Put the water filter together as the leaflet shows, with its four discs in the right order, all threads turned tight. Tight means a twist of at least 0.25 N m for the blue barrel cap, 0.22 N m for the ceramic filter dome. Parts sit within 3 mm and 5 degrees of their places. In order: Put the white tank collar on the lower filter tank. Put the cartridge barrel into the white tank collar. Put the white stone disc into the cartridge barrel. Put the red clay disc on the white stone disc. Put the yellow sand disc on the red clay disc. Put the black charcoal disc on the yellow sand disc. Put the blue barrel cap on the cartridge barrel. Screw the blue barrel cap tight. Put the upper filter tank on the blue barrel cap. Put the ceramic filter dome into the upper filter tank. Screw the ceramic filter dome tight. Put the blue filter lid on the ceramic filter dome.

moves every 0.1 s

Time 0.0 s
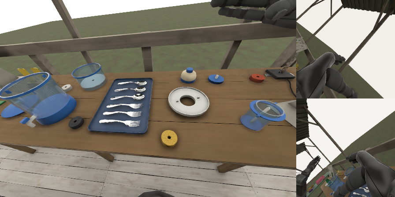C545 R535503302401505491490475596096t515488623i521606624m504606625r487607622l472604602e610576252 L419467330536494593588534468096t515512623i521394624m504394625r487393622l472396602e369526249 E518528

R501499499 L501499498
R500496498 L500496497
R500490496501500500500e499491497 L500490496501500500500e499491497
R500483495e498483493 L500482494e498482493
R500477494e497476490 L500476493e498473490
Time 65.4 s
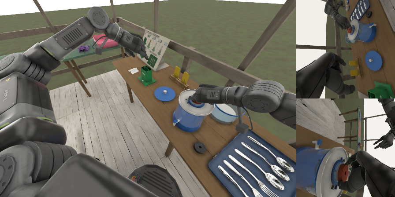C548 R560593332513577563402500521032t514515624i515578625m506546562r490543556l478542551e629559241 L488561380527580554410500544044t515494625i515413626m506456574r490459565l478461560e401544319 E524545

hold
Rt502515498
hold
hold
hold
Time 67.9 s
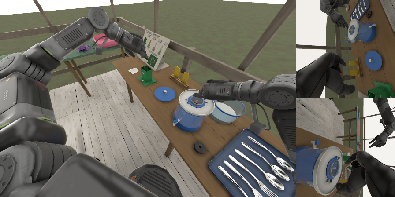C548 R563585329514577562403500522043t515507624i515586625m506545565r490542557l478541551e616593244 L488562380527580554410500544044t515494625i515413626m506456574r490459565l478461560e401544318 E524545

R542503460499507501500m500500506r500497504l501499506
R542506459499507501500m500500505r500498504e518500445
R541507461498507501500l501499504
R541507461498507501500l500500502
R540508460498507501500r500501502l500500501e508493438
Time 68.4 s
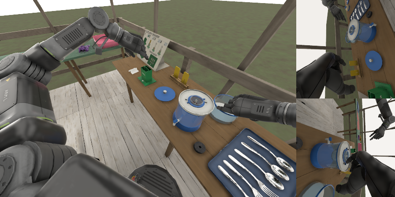C548 R586587308521579558407498535049t515503624i515590625m506543574r490539564l479539559e626591216 L488561381527580554410500544044t515494625i515413626m506456574r490459565l478461560e401544319 E524545

R539509457498507500500e502493436
R536509456498507500500e496494438
R534509455498507500500e488502442
R530511456499507501500e478515452
R528512455498508501500e471525459
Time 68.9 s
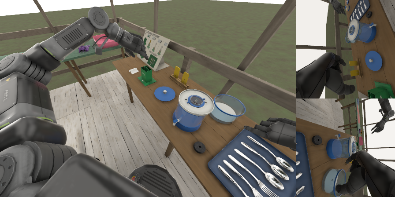C548 R603591289526580554411498545049t515503624i515590625m506543574r490540566l478539560e621592187 L488561381527580554410500544044t515494625i515413626m506456574r490459565l478461560e401544319 E524545

R527513452498508501500
R525514450498508501500
R523515449498508501500
R520516447497508501500
R518516447497508501500
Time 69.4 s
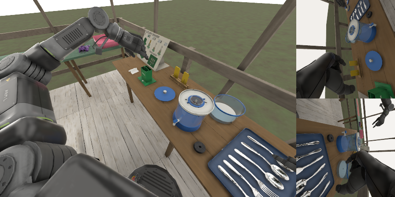C548 R616598264531581550417497556049t515503624i515590625m506543574r490540566l479539560e602606171 L488561381527580554410500544044t515494625i515413626m506456574r490459565l478461560e401544319 E524545

R516517447497508501500
R516517447498508501500
R515517447498508501500
R515517447498507501500
R515518447498507501500e466497479
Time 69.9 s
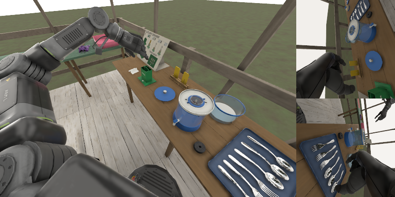C548 R624606237536583543425498567049t515503624i515590625m506543574r490540566l479539560e582611161 L488561381527579554410500544044t515494625i515413626m506456574r490459565l478461560e401544319 E524545

R515518447498508501500e468490475
R510519447497508501500e466492478
R501520448497509502500
R486520453498509502500
R471520461498509501500
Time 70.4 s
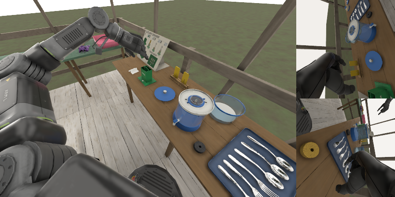C548 R627616208540585535436498577049t515503624i515590625m506543574r490540566l479539560e563609152 L488561381527579554410500544044t515494625i515413626m506456574r490459565l478461560e401544319 E524545

R458519471498508501500e432492492
R451517479498508501500e427488496
R452517486498507501500e431490505
R459519491498506501500e440489509
R474521497499504501500e458483503
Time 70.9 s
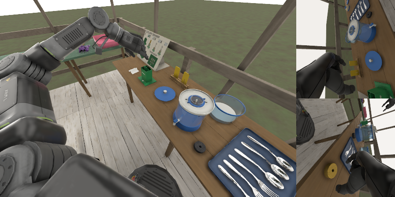C548 R605626197543586527447500585049t515503624i515590625m506543574r490540566l479539560e530605152 L489561381527579554410500544044t515494625i515413626m506456574r490459565l478461560e401544320 E524545

R493522501e481485496
R504519503500501501500e497492495
R505511502e502497497
hold
hold
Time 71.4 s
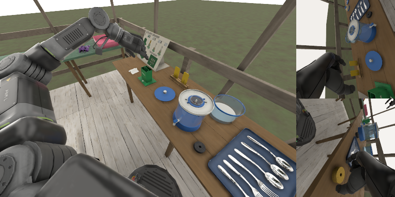C547 R603634197543587525449500586049t515503624i515590625m506543574r490540566l479539560e525601151 L489561381527579554410500544044t515494625i515413626m506456574r490459565l478461560e401544320 E524545

hold
hold
hold
R502500502
hold
hold
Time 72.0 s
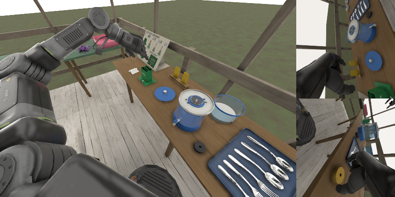C547 R604633197543587526449500586049t515503624i515590625m506543574r490540566l479539560e525602151 L489561381527579554410500544044t515494625i515413626m506456574r490459565l478461560e401544320 E524545

hold
R505506503e504497495
R508513506e507493491
R508516506e509491490
R507514504e507496495
R505508503
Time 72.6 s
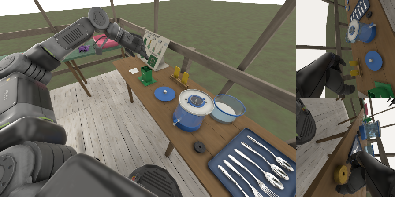C548 R606639199543587525449500586049t515503624i515590625m506543574r490540566l479539560e528599148 L489561381527579554410500544044t515494625i515413626m506456574r490459565l478461560e401544320 E524545

hold
hold
hold
Rt500506500i501495500
Rt500512500i501489500
Rt499512500i500488500
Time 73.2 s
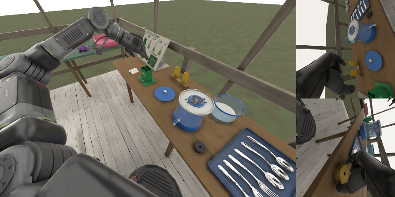C548 R607639200543586525449500586041t515509624i515585625m506543574r490540566l479539560e529600148 L489561381527579554410500544044t515494625i515413626m506456574r490459565l478461560e401544320 E524545

Rt500511500i500488500
Rt500499500i500499500
Rt500504500i500495500m500500499r500500499l500500499
Rt501510499i501490499m500500497r500500497l501500497
Rt501513498i501487498
R499493499m500500497r500500497l501501497
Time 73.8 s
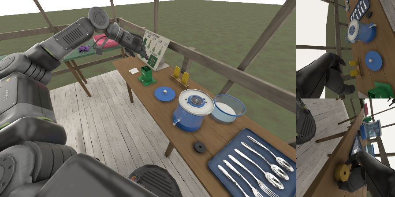C548 R607639200543586525449500586031t515514624i515578626m506543571r490540563l479539557e529600148 L489561381527579554410500544044t515494625i515413626m506456574r490459565l478461560e401544320 E524545

R496480498t501516498i502484498m500500497r500500497l501500498
R498466502500499500500t500516498m500500497l500500498e504494495
R506456509500497500500m500500497r500500497l500500498e520502494
R515453518500495500500e540509494
R521454524500493501500m500500497r500501497l500501498e556510493
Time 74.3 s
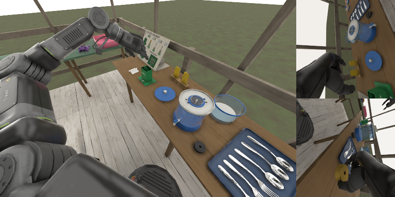C548 R608623202542586527446500584031t515515624i516578626m506544567r490540559l479540554e536599145 L489561381527579554410500544044t515494625i515413626m506456574r490459565l478461560e402544320 E524545

R525455527500493501500e565502491
R526456527500493500500m500500497l500501498
R524457529500493500500
R521457531500492500500t501516498m500501498r499501499l500501499e569489503
R517458534500492500500e569493513
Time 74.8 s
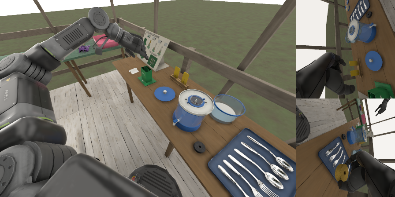C547 R619601217538587532436500576031t515515624i516578626m506544563r490541557l478541552e570596143 L489561381527579555410500544044t515494625i515413626m506456574r490459565l478461560e401544320 E524545

R513460539501492500500
R506466543501492500500r500502499
R498470548500491499500
R489477550500491499500
R481483551500492500500
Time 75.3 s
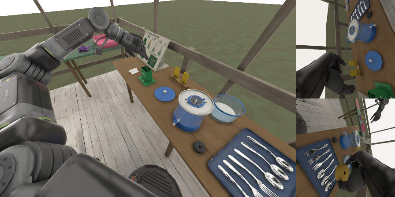C548 R620584239533587537425501566031t515515624i516578626m506545563r490543556l478542551e600586152 L488561381527579555410500544044t515494625i515413626m506456574r490459565l478461560e401544319 E524545

R476490550501492500500e537473520
R472494549501492500500e534471519
R470498547501493500500
R469499547501493500500
R469499547501493500500
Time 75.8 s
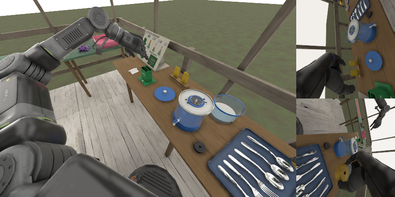C548 R606581263528587541417501556031t515515624i516578626m506545563r490543556l478542551e618570164 L488561381527579554410500544044t515494625i515413626m506456574r490459565l478461560e401544319 E524545

R469499548501493500500t502515498i500484497
R469499548501493500500
R469499547501493500500
R469499548501493501500
R469499547502493501500
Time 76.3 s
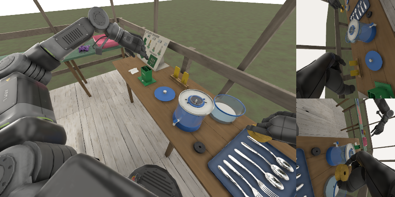C548 R592581285524587543411501546032t516514624i514577626m506545563r490543556l478542551e632547188 L488561381527580554410500544044t515494625i515413626m506456574r490459565l478461560e401544319 E524545

R469499547502493500500
R469499547501493500500
R469499548501492500500
R470498547501493500500t499515498i503485497e488468560
R470498547502493500500e484475559
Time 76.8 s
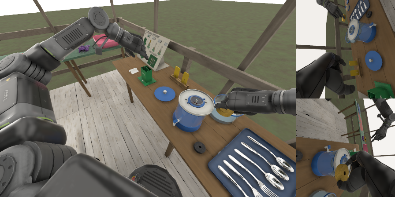C548 R575581309518587546406501535032t516514624i514577626m506545563r490543556l478542551e631527219 L488562381527580554410500544044t515494625i515413626m506456574r490459565l478461560e401544319 E524545

R470498547502493500500
R472500544501493501500
R475503539501494501500
R482510528501495501500
R491517515
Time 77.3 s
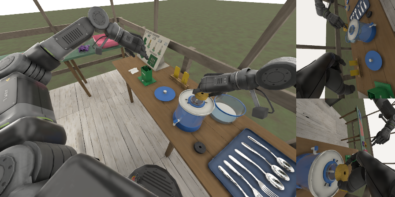C548 R560583332511587547403500523032t515515624i516577625m506545563r490543556l478542551e622524243 L488562380527580554410500544044t515494625i515413626m506456574r490459565l478461560e401544318 E524545

R498517505
hold
hold
hold
hold
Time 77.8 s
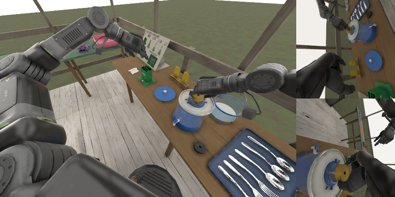C548 R559588333511587548403500523032t515515624i516577625m506545563r490543556l478542551e622526246 L488561380527580554410500544044t515494625i515413626m506456574r490459565l478461560e401544318 E524545

hold
hold
R501499498
hold
R500498498
R500498498
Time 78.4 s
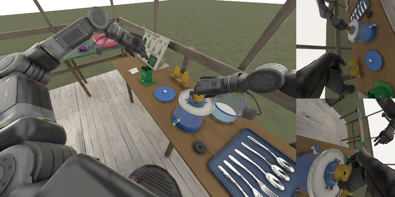C548 R559587333511587548403500523032t515515624i516577625m506545563r490543556l478542551e622526246 L488561380527580554410500544044t515494625i515413626m506456574r490459565l478461560e401544318 E524545

hold
hold
R502502498501500499500
R503504497502500499500
R502506497
R501507497
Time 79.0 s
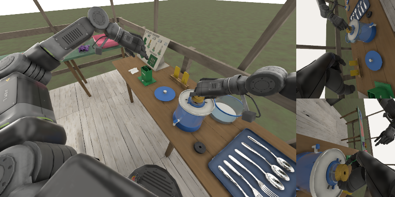C548 R560589333512586550403500522032t515515624i516577625m506545563r490543556l478542551e622526245 L488561380527580554410500544044t515494625i515413626m506456574r490459565l478461560e401544318 E524545

R501508498
R501507499
R500505499
hold
hold
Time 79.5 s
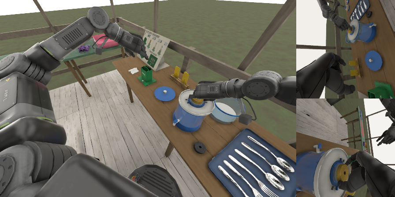C548 R560593333512586550403500523032t515514624i516577625m506545563r490543556l478542551e622527246 L488561380527580554410500544044t515494625i515413626m506456574r490459565l478461560e401544318 E524545

hold
R501498498t500512499i500489499
R501497499t500504500i500496500
R501496499t500499500i500501500
R500494499i501501500
R500484497t500498500i500501500
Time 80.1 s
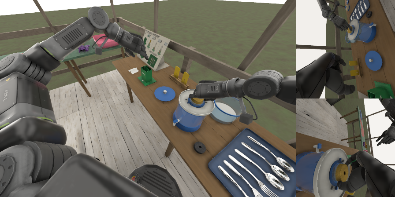C548 R560591333512586550403500522034t515513624i515579626m506545563r490543556l478542551e622526246 L488561380527580554410500544044t515494625i515413626m506456574r490459565l478461560e401544318 E524545

R499474493t500498500i500502500
R494478478499500500500t500494500i500506500m500499504r500499502l500499501
R488491461498500500500t500491500i500510500m500499506r500498506l501498505
R486503451497499500500m500500507r500499504l500499503
R487510448497499501500m500500506r500497504l501498503
